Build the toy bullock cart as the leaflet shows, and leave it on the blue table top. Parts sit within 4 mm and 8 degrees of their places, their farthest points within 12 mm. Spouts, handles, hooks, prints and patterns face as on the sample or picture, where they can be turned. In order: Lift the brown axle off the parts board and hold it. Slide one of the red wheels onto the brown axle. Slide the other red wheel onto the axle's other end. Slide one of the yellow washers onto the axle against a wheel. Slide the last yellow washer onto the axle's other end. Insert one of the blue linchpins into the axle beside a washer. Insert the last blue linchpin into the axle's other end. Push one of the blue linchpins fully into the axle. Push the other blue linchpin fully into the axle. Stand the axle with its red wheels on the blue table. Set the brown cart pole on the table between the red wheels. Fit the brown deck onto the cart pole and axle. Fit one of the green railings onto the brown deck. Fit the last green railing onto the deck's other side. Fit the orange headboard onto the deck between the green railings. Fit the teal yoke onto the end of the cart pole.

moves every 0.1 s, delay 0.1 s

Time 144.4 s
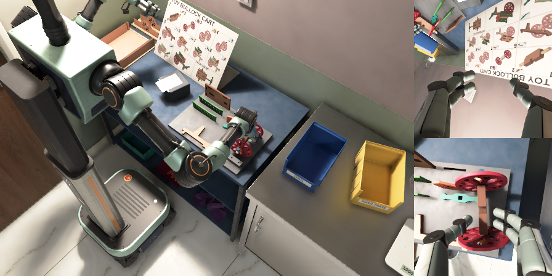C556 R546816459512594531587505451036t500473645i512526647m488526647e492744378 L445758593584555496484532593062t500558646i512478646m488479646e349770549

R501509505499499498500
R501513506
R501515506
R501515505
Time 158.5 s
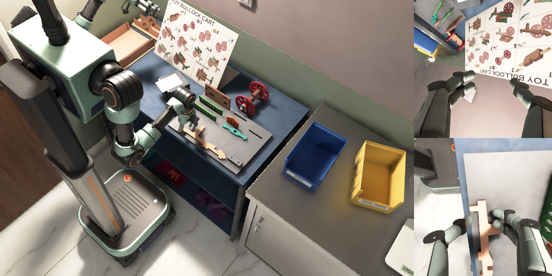C556 R483834479502600503564497577035t500473645i512525647m488525647e430785418 L445758593584554496484532593062t500558646i512478646m488479646e349770549

R500507499
R499502499
hold
hold
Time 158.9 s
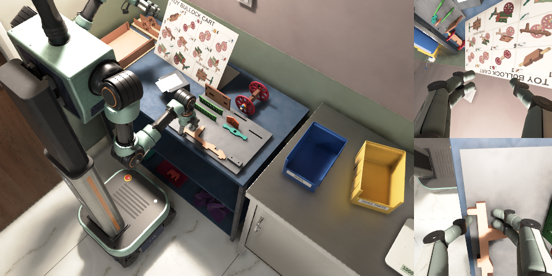C556 R483837479503600503564496577034t500474645i512525646m488525646e430785417 L445758593584554496484532593062t500558646i512478646m488479646e349770549

Rt500503500i500496500m500496500
Rt500504500i500495500
Rt500501500m500495500
Rt500499500i500495500m500495500
Ri500495500m500495500
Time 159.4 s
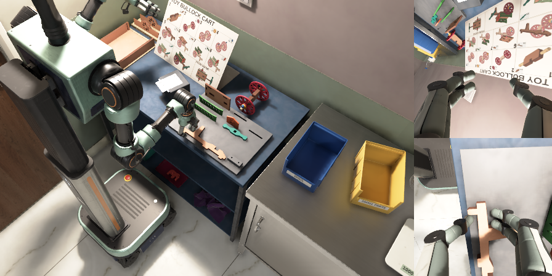C556 R483837479503600503564496577030t500474645i512522646m488521646e430785418 L445758593584554496484532593062t500558646i512478646m488479646e349770549

Ri500495500m500495500
Ri500495500m500495500
Ri500495500m500495500
Ri500495500m500495500
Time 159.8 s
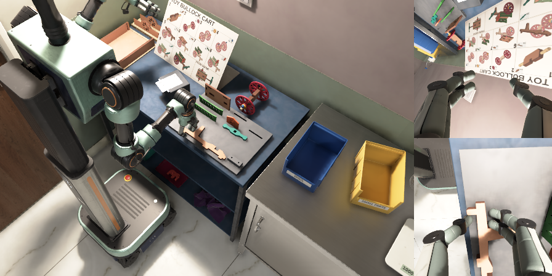C556 R483837480503600503564496577027t500473645i512519647m488516646e430785418 L445758593584554496484532593062t500558646i512478646m488479646e349770549

Ri500495500m500495500
Ri500495500m500495500
Ri500495500m500495500
Ri500495500m500495500
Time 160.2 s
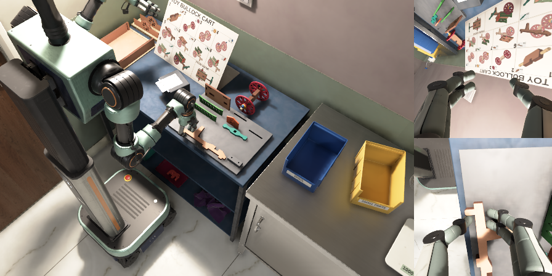C556 R483837480503600503564496577023t500473645i512514647m488512647e430785418 L445758593584554496484532593062t500558646i512478646m488479646e349770549

Ri500495500m500495500
Ri500495500m500495500
Ri500495500m500494500
Ri500494500
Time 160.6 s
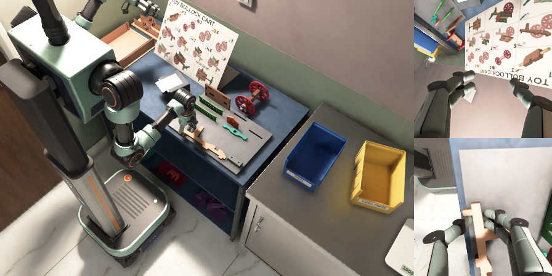C556 R483837480503600503564496577019t500472645i512509647m488508647e429785418 L445758593584554496484532593062t500558646i512478646m488479646e349770549

Rt500504499i500497498m500497498
R498503497499501501500t500513496i500492495m500491495
Rt500521493i500488493m500486493
R499500498t500522492i500488494m500484493
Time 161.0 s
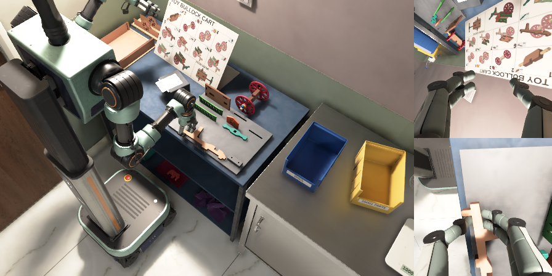C556 R483837479503600502564496576013t500474645i512504645m488506646e429785418 L445758593584554496484532593062t500558646i512478646m488479646e349770549

R500495499
R500488500i500488494
R500485500i500487494m500484492
R500486499
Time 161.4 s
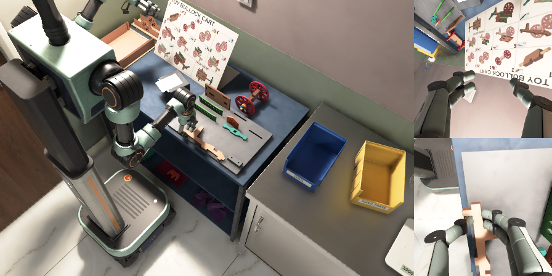C556 R483834480502600502565497576012t500476645i512504645m488506646e429785418 L445758593584555496484532593062t500558646i512478646m488479646e349770549

R500491499
hold
hold
hold
R501491499500499499500
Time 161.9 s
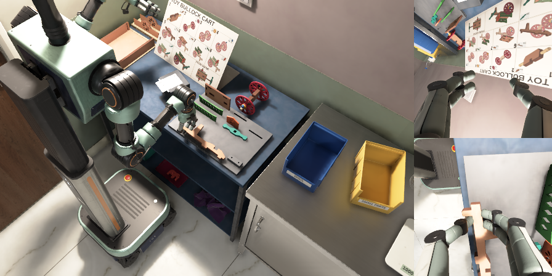C556 R483831479502600502565497576012t500476645i512504645m488506646e430785419 L445758593584554496484532593062t500558646i512478646m488479646e349770549

R503481499499499496500
R512470500498499491500
R521464502498499487500
R528461502497498485500
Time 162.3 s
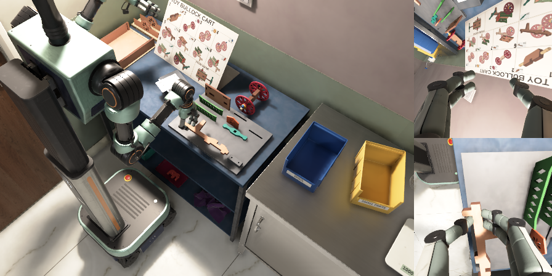C556 R487822480511599501563492577012t500476645i512504645m488506646e429785421 L445758593584554496484532593062t500558646i512478646m488479646e349770549

R533462502496498483500
R535463502497498483500
R535464501497498483500
R537464500497499483500
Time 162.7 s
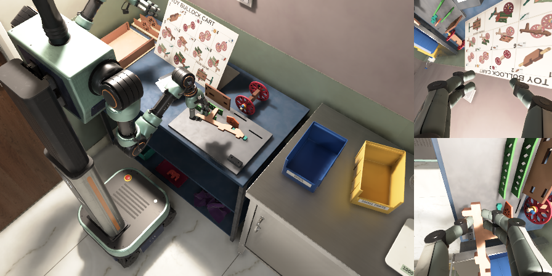C556 R503804481538593497557480580012t500476645i512504645m488506646e432785432 L445758593584554496484532593062t500558646i512478646m488479646e349770549

R537464500497499484500
R536464500497498485500
R536464499497498485500
R536464499497498486500
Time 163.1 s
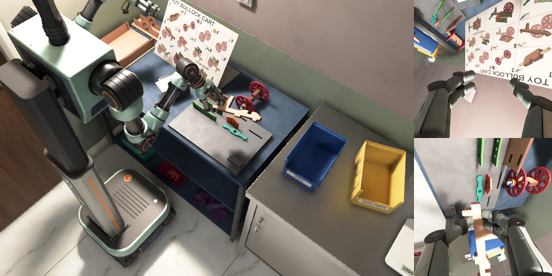C556 R520788481558581494549471582012t500476645i512504645m488506646e442785436 L445758593584554496484532593062t500558646i512478646m488479646e349770549

R536464498498499487500
R536463497498499487500
R535463497498498487500
R534463496498498488500
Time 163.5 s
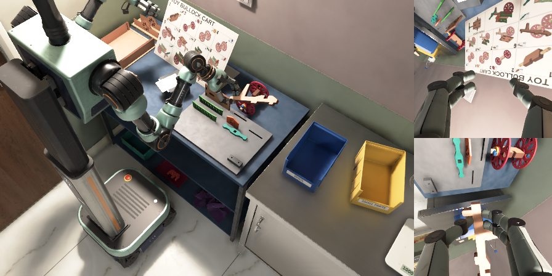C556 R534774481570571493542466584012t500476645i512504645m488506646e454784436 L445758593584554496484532593062t500558646i512478646m488479646e349770549

R533461495498499488500
R531461495498499489500
R526464494498499491500
R518472495499499493500
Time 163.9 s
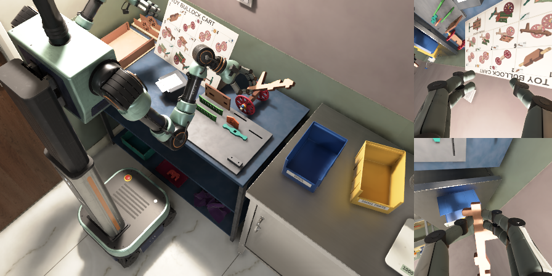C556 R550756479582557492534463586012t500476645i512504645m488506646e473778434 L445758593584554496484532593062t500558646i512478646m488479646e349770549

R511481496499499495500
R504491497499500497500
R500496498500500498500
hold
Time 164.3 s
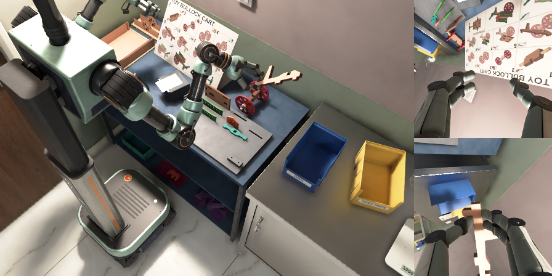C556 R553751478585553492532462587012t500476645i512504645m488506646e477776433 L445758593584555496484532593062t500558646i512478646m488479646e349770549

R499499499
B500499499
B499494491
B497484476
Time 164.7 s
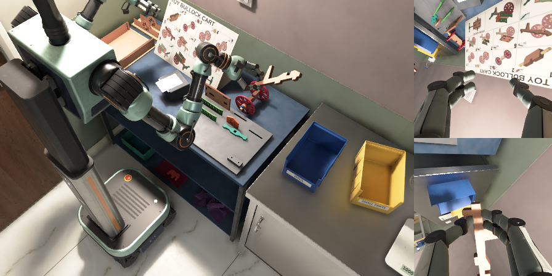C556 R553751477585552492532461587012t500476645i512504645m488506646e477776433 L445758593584554495484532593062t500558646i512478646m488479646e349770549

B495473460
B493464446
B492458437
B491455432
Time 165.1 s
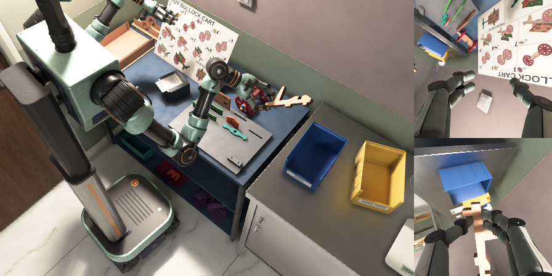C556 R563751445583552481543462582012t500476645i512504645m488506646e481776414 L471758574583554484497532595062t500558646i512478646m488479646e367771544

B491458435
B492462440
B493468450
B495476463
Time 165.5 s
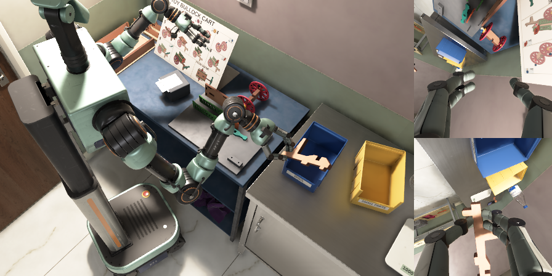C556 R570751391577553465559461571012t500476645i512504645m488506646e483776374 L507758535577555468516532593062t500558646i512478646m488479646e401770527

B498487480
hold
hold
hold
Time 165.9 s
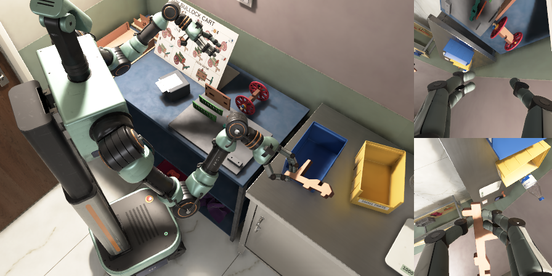C556 R571751381576553462561461569012t500476645i512504645m488506646e482776369 L512758528576555465519532593062t500558646i512478646m488479646e407770523

hold
hold
hold
hold
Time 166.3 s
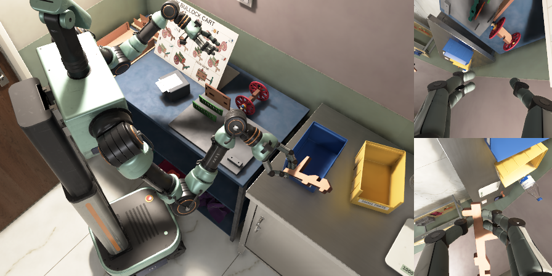C556 R570751382576552462561461569012t500476645i512504645m488506646e482776369 L512758529576555465520532593062t500558646i512478646m488479646e406770524

hold
hold
hold
R499500499 L499500499
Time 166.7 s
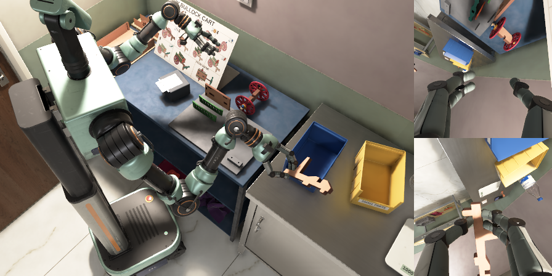C556 R570751383576552462561461569012t500476645i512504645m488506646e483776369 L512758529576554465519532593062t500558646i512478646m488479646e406770523

R499505498i500486493e500506501 L499505498e501506500
R499512498e501513501 L499512499e501513500
R499518499e501519502 L499518500e502519500
R499522500e499522501 L499522500e501522499
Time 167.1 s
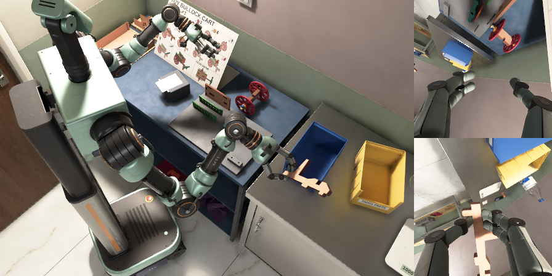C556 R570755382576552462561461569012t500476645i512504645m488506646e482779368 L512762529576555465520532593062t500558646i512478646m488479646e406773523

R499526500e497524501 L499526500e500523498
R499524500e497523501 L499524499e500522498
R498520499e500521502 L499519499e501520500
R498519499e500521501 L499519499e501520500
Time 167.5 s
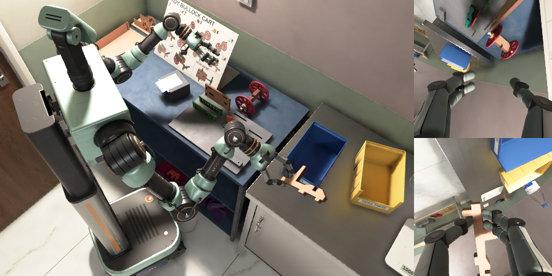C556 R570766383576552462561461569012t500476645i512504645m488506646e481789368 L512773529576555465519532593062t500558646i512478646m488479646e406783523

R499519499e501521501 L499519500e501520500
R499518499e501520502 L499518500e501520500
R499518499e501520502 L499518500e502520500
R499519500e501520502 L499519499e501521500
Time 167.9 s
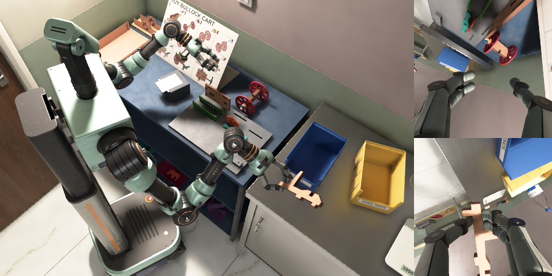C556 R570775383576552462561461569012t500476645i512504645m488506646e481798368 L512781529576554465519532593062t500558646i512478646m488479646e406792523

R499520500e500521502 L498520499e501521500
R499519499e500520501 L499520499e501520500
R499519499e500520501 L499519500e501520500
R499518499e502520502 L499517500e502520500
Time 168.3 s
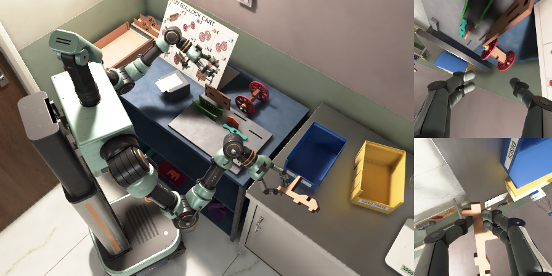C556 R570784383576552462561461569012t500476645i512504645m488506646e481807368 L512791529576554465520532593062t500558646i512478646m488479646e406801523

R499512500e505518503 L499512500e504518502
R499506500e504511503 L499506499e503511501
L499501499
hold
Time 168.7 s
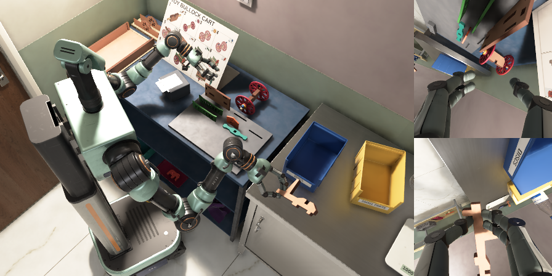C556 R570788383576552462561461569012t500476645i512504645m488506646e483814369 L512795529576554465519532593062t500558646i512478646m488479646e406808523

hold
hold
R499499499 Lt500497500
R499495499499499498500 Lt500484500i500504501m500504501
R499489499497498496500 Lt500482500
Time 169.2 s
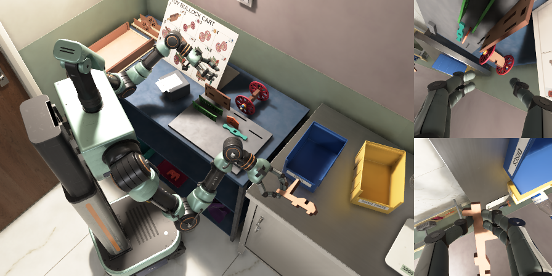C556 R570788383576552462561461569012t500476645i512504645m488506646e483814369 L512795529576554465519532593061t500557646i512478646m488479646e406808523

R500484500494496492500 Lt500485500i500505500m500505500
R502481502491494489500 Lt500488500i500505500m500505500
R504479505489493487500m500485493 Lt500488500
R506478508488493487500 Lt500488500m500502500
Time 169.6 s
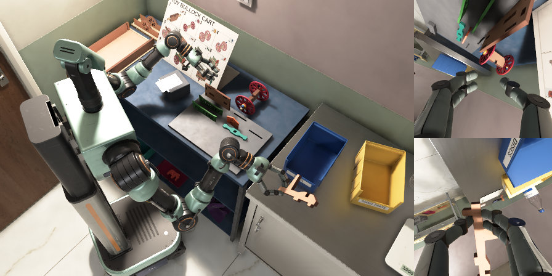C556 R571782383583541463553461576012t500476645i512504645m488506646e480815369 L512795529576554465520532593037t500538646i512483647m488484647e406808523

R509477512487494487500 Lt500487500
R512477515486494488500 Lt500487500
R514479519486494489500 Lt500498499i500502499m500502499
R515481523485495490500 Lt500494497i500506497m500506497
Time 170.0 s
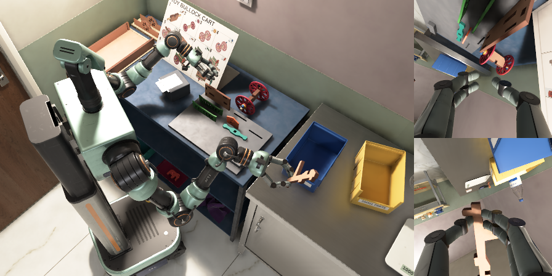C556 R576772388592518465539469587012t500476645i512504645m488506646e476817375 L512795529576555465519532593020t500523646i512485647m488485647e406808523

R516484527484495491500 Lt500498500i500501500m500501500
R515486530484494492500 Lt500492498i500503499m500503499
R514490532483494493500 Lt500488497i500506498m500506498
R513493532483494494500 Lt500487495i500508496m500508496
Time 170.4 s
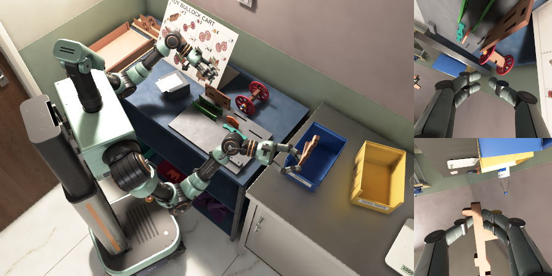C556 R583765400596498471528486595012t500476645i512504645m488506646e474817387 L512795529576555465519532593012t500518645i512488646m488488646e406808523

R512496534483494495500 Lt500504502i500496501m500496501
R510498534483494495500 Lt500507504i500492503m500492503
R509501535483493495500 Lt500507504
R508504536483493496500
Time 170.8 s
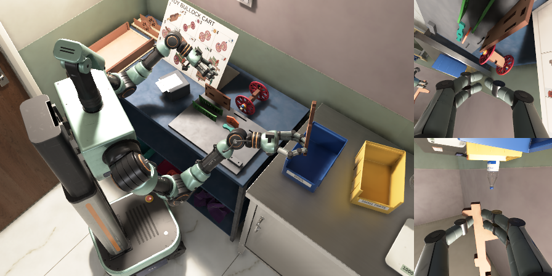C556 R589762415597484482520510598012t500476645i512504645m488506646e473816395 L512795529576554465519532593007t500514644i512489645m488489645e406808523

R506506536483493496500
R505507536483493496500
R504510536483492497500
R503511536483492497500
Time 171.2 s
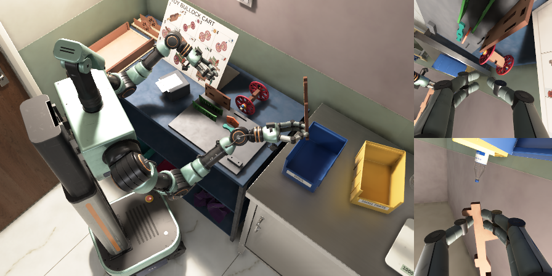C556 R592765432597475497512534593012t500476645i512504645m488506646e472814400 L512795529576554465519532593013t500516646i512486647m488486647e406808523

R501513536483492497500
R500515537483492496500
R500516536484491496500
R499518535484491497500
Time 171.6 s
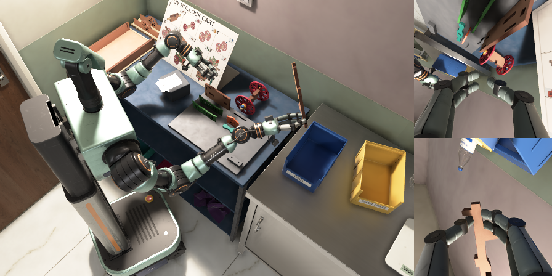C556 R593771449595472515504556583012t500476645i512504645m488506646e472813404 L512795529576554465519532593013t500516646i512486647m488486647e406808523

R498519535484491497500
R497520534484490497500
R497522533484490497500 L502499498502499502500
R496523532484490497500 L507499497503498505500
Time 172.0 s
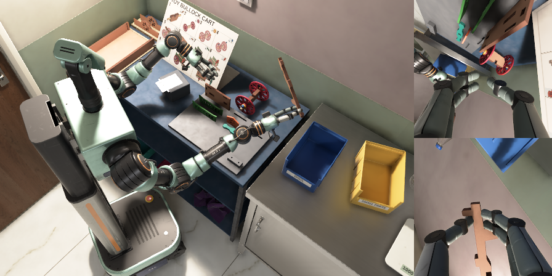C556 R593780465590474534497575566012t500476645i512504645m488506646e472812406 L512795529576554465519532593013t500516646i512486647m488486647e406808523

R496525531484490497500 L519499495506497508500
R496526529484490497500 L532500494508496511500
R496526527485489497500 L543501492509495513500
R496526525485489497500 L548501492509494513500
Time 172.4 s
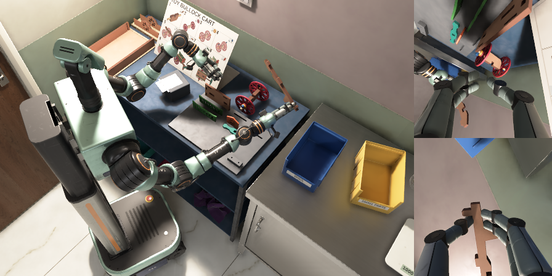C556 R591791480583480552493589546012t500476645i512504645m488506646e475810407 L519796528571565473512526596013t500516646i512486647m488486647e422807516

R495527522485489497500 L549501494509494512500
R494526520485489497500 L548501497509495512500
R495525517486490497500 L545502499508495511500
R496523513488491497500 L541504500508495510500
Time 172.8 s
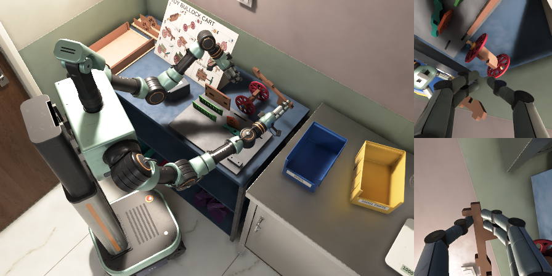C556 R589803491572490568492597523012t500476645i512504645m488506646e479808407 L541798526558580487501515599013t500516646i512485647m488486647e446793503

R497521509488491497500 L536507501507496509500
R498518505489492498500 L528510502506496507500
R498517504490493498500 L523513503506496507500
R497517502493495499500 L514514502505497505500
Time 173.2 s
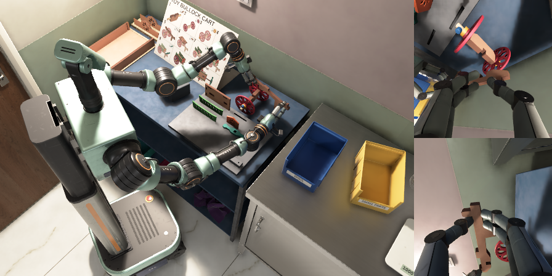C556 R588813495563500578494600504012t500476645i512503645m488507647e484806407 L557801527547588498494505600013t500516646i512485647m488485647e458776501

R498514500496497499500 L505514501503498502500
R498509499 L499511500
L498503500500500500500
hold
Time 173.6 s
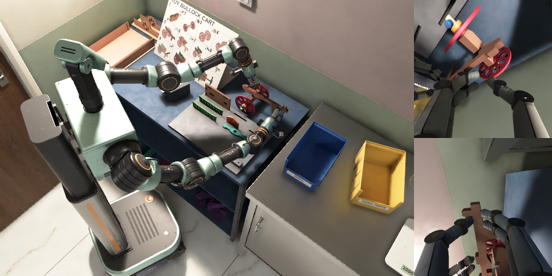C556 R588820496559505581496600497012t500476645i512504645m488506647e486804407 L561807527542591504491500600013t500516646i512485647m488485647e461769500

L498499500
hold
hold
hold
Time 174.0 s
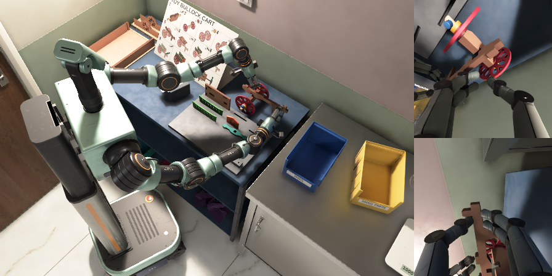C556 R588820496559505581496600497012t500476645i512504645m488506647e486804407 L561808527542591504491500600013t500516646i512485647m488485647e461769500

hold
hold
R497497500 L497498500
hold
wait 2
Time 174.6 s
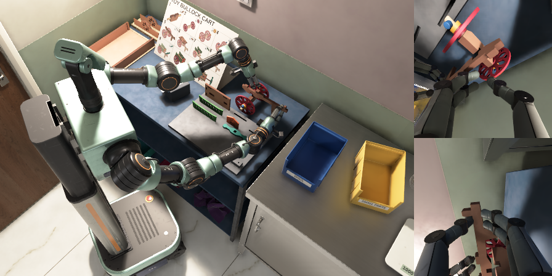C556 R587820496559505581496600497012t500476645i512504645m488506647e486804407 L560807528542591504491500600013t500516646i512485647m488485647e461769500

R499501499500500502500
R500505499500500503500
R500506499
R499505499
R499504499
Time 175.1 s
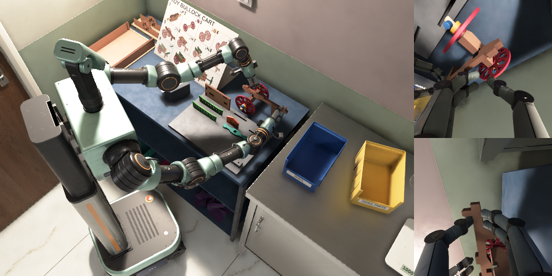C556 R588822496559507581493600497012t500476645i512504645m488506647e487804407 L560808528542591504491500600013t500516646i512485647m488485647e461769500

R498503499
R498501499
hold
hold
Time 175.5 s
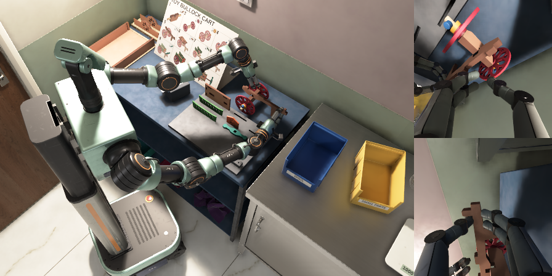C556 R588825496559507581493600497012t500476645i512504645m488506646e487803407 L560807528542591504491500600013t500516646i512485647m488485647e461769500

L498503499
L498507499
L498509499
L498509499
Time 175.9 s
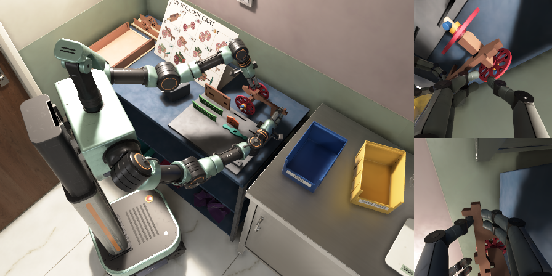C556 R588825496559507581493600497012t500476645i512504645m488506646e487803407 L560809528542591504491500600013t500516646i512485647m488485647e461770500

L498509499
L498509499
L498509500
L498509500
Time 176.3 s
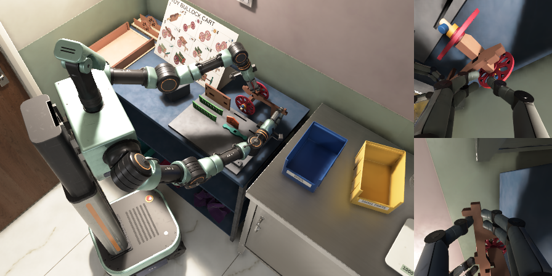C556 R588825496559507581493600497012t500476645i512504645m488506646e487803407 L560814527542591504491500600013t500516646i512485647m488485647e461771500

R498500499 L497511499
R499503500 L497512500
L497510500
hold
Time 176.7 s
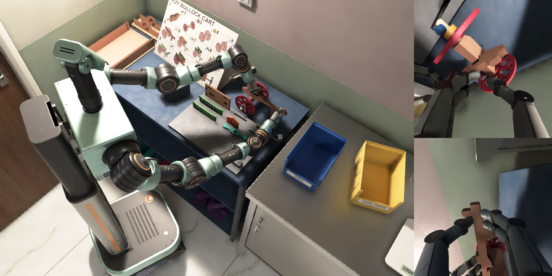C556 R588825496559507581493600497012t500476645i512504645m488506647e488803407 L560817527542590504491500600012t500516646i512487645m488485647e460772500

Li500497502
hold
hold
R499502499 L497507500i500496502
